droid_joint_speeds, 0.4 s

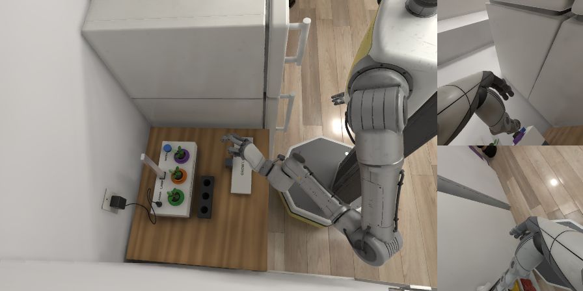R joints -48 31 -40 111 115 28 34, 117 -188 803, 81 51 -29, 8 -58 -81, 104, tips 9 -10 133, 25 112 135, 7 113 135, -11 113 131. L joints -29 38 -25 125 65 31 -59, 437 298 1041, 92 -1 -39, -38 23 -90, 54, tips 13 -16 134, 26 -86 136, 7 -86 135, -11 -44 71. Torso joints 945. Base. Camera 182 646 2046, 27 -30 -92, -90 -41 -13

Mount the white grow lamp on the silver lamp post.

[0.00, 0.00, 0.00, 0.00, 0.00, 0.00, 0.00, 0.00, 0.000, 0.000, 0.000, 0.000, 0.000, 0.000, 0.000, 0.000, 0.000, 0.000, 0.000, 0.000, -0.23, -0.37, 0.42, 0.23, 0.09, -1.17, -0.85, 0.48, 0.000, 0.000, 0.000, 0.000, 0.000, 0.000, 0.000, 0.000, 0.000, 0.000, 0.000, 0.000, 0.000, 0.000, 0.000, 0.000]
